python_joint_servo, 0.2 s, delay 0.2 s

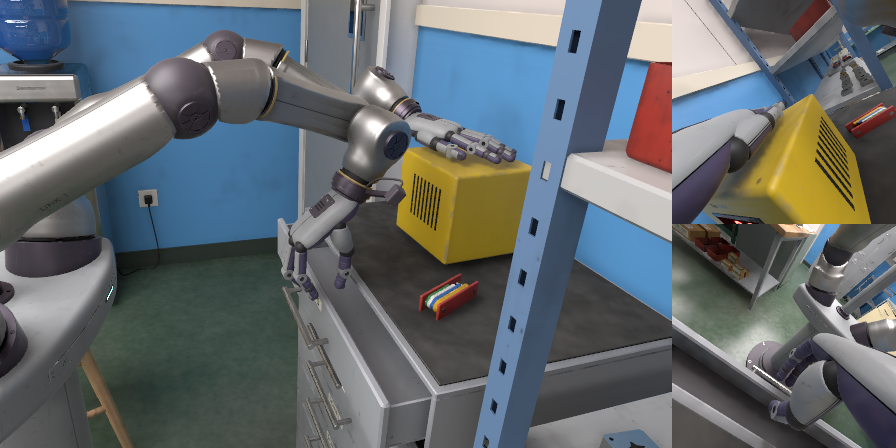R joints -29 64 55 -8 98 -160, 516 -30 100, 15 4 -99, -95 -26 -16, 30, tips 16 28 137, 25 74 138, 5 75 137, -14 75 134. L joints 6 51 67 -119 -36 77, 753 140 213, 31 -32 -89, -63 63 -45, 34, tips 61 -114 82, 33 -159 105, 6 -170 111, -22 -160 106. Camera 466 -740 525, 8 91 -41, 100 -7 4
right.servo_j([-0.505, 1.124, 0.956, -0.147, 1.710, -2.784])
right.gripper.move(0.030)
right.move_thumb(0.016, 0.028, 0.137)
right.move_index(0.025, 0.074, 0.138)
right.move_middle(0.005, 0.075, 0.137)
right.move_ring(-0.014, 0.075, 0.134)
left.servo_j([0.108, 0.888, 1.172, -2.081, -0.632, 1.352])
left.gripper.move(0.034)
left.move_thumb(0.061, -0.114, 0.082)
left.move_index(0.033, -0.159, 0.105)
left.move_middle(0.006, -0.170, 0.111)
left.move_ring(-0.022, -0.160, 0.106)

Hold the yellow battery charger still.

right.servo_j([-0.492, 1.149, 0.998, -0.155, 1.641, -2.783])
right.move_index(0.024, 0.075, 0.138)
right.move_middle(0.005, 0.075, 0.138)
left.servo_j([0.100, 0.919, 1.141, -2.077, -0.623, 1.354])
left.move_thumb(0.062, -0.114, 0.082)
left.move_index(0.034, -0.159, 0.106)
left.move_middle(0.005, -0.170, 0.111)
left.move_ring(-0.023, -0.160, 0.106)
